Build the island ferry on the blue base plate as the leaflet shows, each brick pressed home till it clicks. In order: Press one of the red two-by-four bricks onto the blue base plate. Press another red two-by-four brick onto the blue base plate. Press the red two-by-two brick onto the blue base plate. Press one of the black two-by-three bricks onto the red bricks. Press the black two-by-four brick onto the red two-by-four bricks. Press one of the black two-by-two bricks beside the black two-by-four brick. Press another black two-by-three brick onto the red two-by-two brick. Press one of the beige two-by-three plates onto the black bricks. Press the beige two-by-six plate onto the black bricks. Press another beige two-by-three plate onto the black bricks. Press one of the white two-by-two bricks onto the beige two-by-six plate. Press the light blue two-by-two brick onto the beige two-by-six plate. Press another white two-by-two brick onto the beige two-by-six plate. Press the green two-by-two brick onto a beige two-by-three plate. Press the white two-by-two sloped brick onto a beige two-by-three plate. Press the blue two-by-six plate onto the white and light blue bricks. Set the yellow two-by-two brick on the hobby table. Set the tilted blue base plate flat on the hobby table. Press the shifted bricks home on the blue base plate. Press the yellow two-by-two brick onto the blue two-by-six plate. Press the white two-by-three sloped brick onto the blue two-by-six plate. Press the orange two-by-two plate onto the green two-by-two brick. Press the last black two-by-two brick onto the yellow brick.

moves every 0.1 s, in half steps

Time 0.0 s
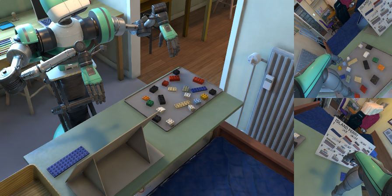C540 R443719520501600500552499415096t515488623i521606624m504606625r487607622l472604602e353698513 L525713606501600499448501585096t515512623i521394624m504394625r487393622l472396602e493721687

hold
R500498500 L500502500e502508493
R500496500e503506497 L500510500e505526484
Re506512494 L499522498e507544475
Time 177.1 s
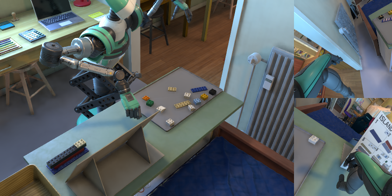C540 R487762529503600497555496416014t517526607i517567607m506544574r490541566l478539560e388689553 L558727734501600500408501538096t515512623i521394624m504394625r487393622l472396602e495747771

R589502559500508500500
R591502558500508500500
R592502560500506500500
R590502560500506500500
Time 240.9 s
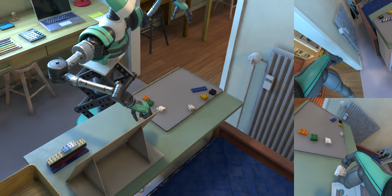C540 R491757519501600500596499527025t515528624i523568625m505568625r490541557l479540552e393707546 L558728734501600500408501538096t515512623i521394624m504394625r487393622l472396602e494747771

R409492455500536500500
R408492453501536502500
R409494450501538502500t502531488r500502499l500501500
R411494450500538500500
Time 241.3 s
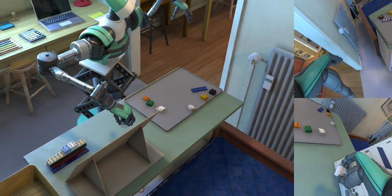C540 R471756509501600500600499499025t515527624i523568625m505568625r490542556l478541551e380703555 L558728734501600500408501538096t515512623i521394624m504394625r487393622l472396602e494747771

R413494449500538500500
R413494447501538502500
R415494447498538501500e471494534
R413494447498538501500
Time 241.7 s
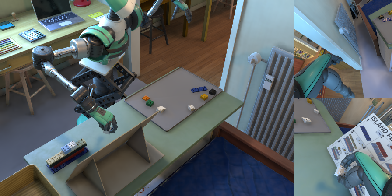C540 R452754497501600500596499471025t514527624i523568625m505568625r490543556l478542551e372700564 L558728734501600500407501538096t515512623i521394624m504394625r487393622l472396602e494747771

R413494447500538500500
R413494447500538500500
R413494447499538502500
R413494447499536502500
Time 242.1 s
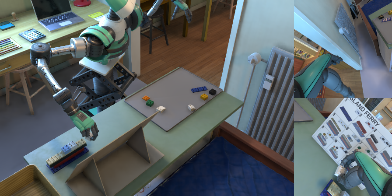C540 R433753486501600500584499445025t514527624i523568625m505568625r490543556l478542551e369698569 L558728734501600500408501538096t515512623i521394624m504394625r487393622l472396602e494747771

R410494446498532501500
R408496445500528500500
R413500447500518500500
R423506453498510501500
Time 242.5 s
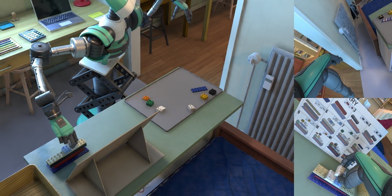C540 R413753474502600500571499429025t514527624i523568625m505568625r490543556l478542551e368699569 L558728734501600500408501538096t515512623i521394624m504394625r487393622l472396602e494747771

R439516464
R457522476
R477526486
R494522495
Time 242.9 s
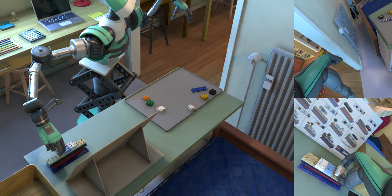C540 R403757468501600499570499428025t514527624i523568625m505568625r490543556l478542551e370703566 L558728734501600500408501538096t515512623i521394624m504394625r487393622l472396602e494747771

R500514500
hold
hold
hold
R502506506500498500500
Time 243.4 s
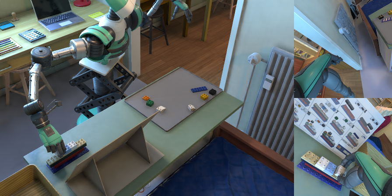C540 R403759468501600499570499428025t514527624i523568625m505568625r490543556l478542551e370704566 L558728734501600500408501538096t515512623i521394624m504394625r487393622l472396602e494747771

R503512510
R502510508499498498500
R501506504
R501506502
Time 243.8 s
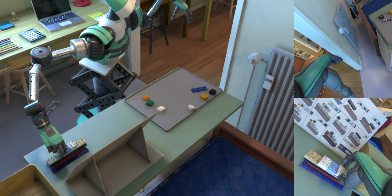C540 R404761470502600499571498429025t514527624i523568625m505568625r490543556l478542551e369704567 L558728734501600500408501538096t515512623i521394624m504394625r487393622l472396602e494747771

R501506502
R500504500
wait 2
R500504500t504538483i498479492m500479491
R499508502t505540482i498478492m500478491
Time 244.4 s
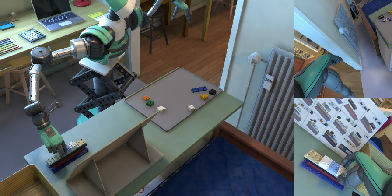C540 R404762470502600499571498429025t514527624i523568625m506568625r490543556l478542551e369705567 L558728734501600500408501538096t515512623i521394624m504394625r487393622l472396602e494747771

R499512502t505540481
R499516502i498478492
R499518502
R498520501
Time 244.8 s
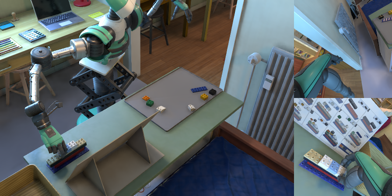C540 R404763470502600498570497429025t514528624i524567625m507568625r490543556l478542551e369705567 L558728734501600500408501538096t515512623i521394624m504394625r487393622l472396602e494747771

R498522501
R499526502
R499528502t506541480i497479493m498478490
R499502498
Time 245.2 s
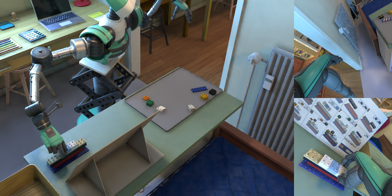C540 R404763470503600497570496429025t514528624i524567625m506568625r490543556l478542551e369705567 L558728735501600500408501538096t515512623i521394624m504394625r487393622l472396602e494747771

hold
hold
hold
hold
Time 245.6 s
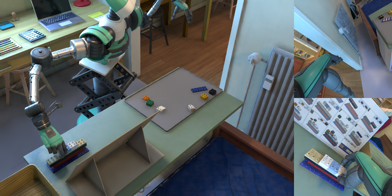C540 R404763470502600499571498429025t514527624i523568625m505567625r490543556l478542551e369705567 L558728734501600500408501538096t515512623i521394624m504394625r487393622l472396602e494747771

hold
R500502500t502523493i499489497m501489496
R500500500t500501500i500500501m500499500
Rt500499500i500501500m500501500
R500500500t500499500i500502500m499502500
R500498500t500499499i500502499
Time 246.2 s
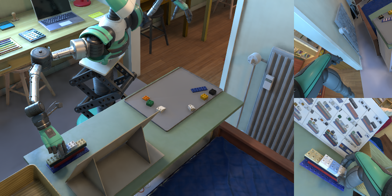C540 R404763470502600499571498429030t514525624i524570625m505570625r490543556l478542551e369705567 L558728734501600500408501538096t515512623i521394624m504394625r487393622l472396602e494747771

R500494500t500498500i500502500m500502500
R500480500t500492500i500507500m500507500r500499504l500499503
R503466503t501493500i500505500m501506500
R521458521500498500500t501496500i500503500m501503500r500498507l501498506
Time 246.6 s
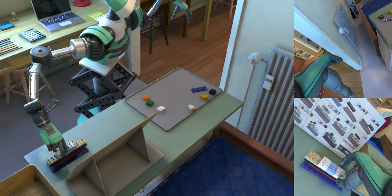C540 R405758471502600499571498429042t515518624i524576625m505575625r490542559l478541554e369704568 L558728734501600500408501538096t515512623i521394624m504394625r487393622l472396602e494747771

R541460540500494500500r500500504l500499503
R557474558500486500500i500499500m501499500r500501503l500500503
R567488569502476499500r500500502l500500502
R567498567502468499500r500500502
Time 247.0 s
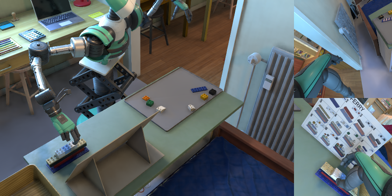C540 R417753484502600499579498439041t515518624i524575625m506575625r490542563l478540558e365700573 L558728734501600500408501538096t515512623i521394624m504394625r487393622l472396602e494747771

R562504560502464499500
R557506556502462499500r500499501l501500501
R557506556502462499500r500499501
R557508558500462500500
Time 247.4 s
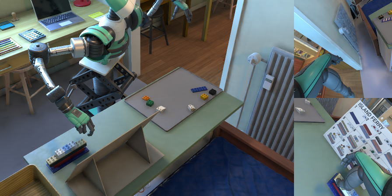C540 R430755496501600500593499463041t515518624i524575625m506575625r490541565l479540559e364702574 L558728734501600500408501538096t515512623i521394624m504394625r487393622l472396602e494747771

R557508558500462500500r500499501l500499501
R557506556502464499500
R557506556502464499500
R555508556502462499500
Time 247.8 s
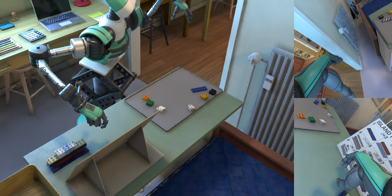C540 R442756508501600500600499490041t515518624i524575625m506575625r490540566l478539560e365704573 L558728734501600500408501538096t515512623i521394624m504394625r487393622l472396602e494747771

R557508556502462499500
R557506556502464499500
R557506556500464500500
R555506556500464500500
